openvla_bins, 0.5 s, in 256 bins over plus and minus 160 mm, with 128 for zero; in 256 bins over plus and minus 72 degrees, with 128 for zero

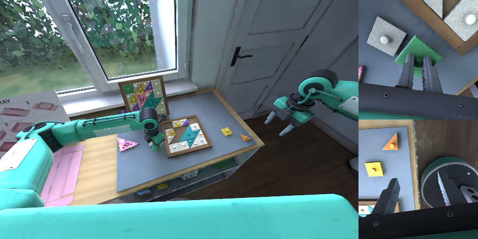R 415 32 517, 0 66 75, 43 67 -60, 60. L -123 134 646, 0 66 75, 71 53 -47, 13. Base. Head -2 49. Camera 1403, 0 -66 -75

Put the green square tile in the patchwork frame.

128 128 128 128 128 128 140 160 54 190 128 129 129 19 128 128 128 128 128
